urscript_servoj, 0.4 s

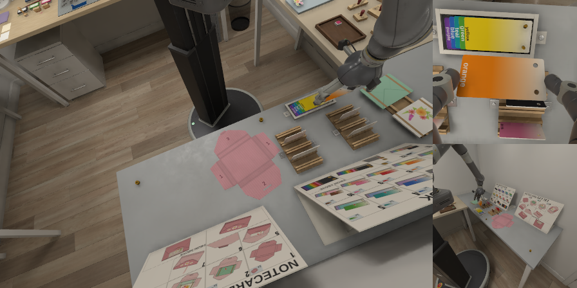R joints -5 54 -13 97 10 47 -90, 578 -23 913, -15 8 -99, 56 83 -2, 106, tips 0 -68 176, 30 109 169, 0 61 178, -30 108 169. Torso joints 925. Base. Camera 562 -574 1516, -35 26 -90, 81 57 -16
servoj([-0.0925, 0.9473, -0.2231, 1.6979, 0.1796, 0.8189, -1.5657])
rq_move(78)
set_thumb([0.000, -0.068, 0.176])
set_index([0.030, 0.109, 0.169])
set_middle([0.000, 0.061, 0.178])
set_ring([-0.030, 0.108, 0.169])
set_torso([0.925])
set_base([0.000, 0.000, 0.0000])

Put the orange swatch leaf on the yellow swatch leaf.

servoj([0.0283, 1.1033, -0.1446, 1.5273, 0.0782, 1.1700, -1.7104])
rq_move(103)
set_thumb([0.000, -0.064, 0.177])
set_middle([0.000, 0.056, 0.179])
set_ring([-0.030, 0.108, 0.170])
set_base([0.000, 0.000, -0.0004])
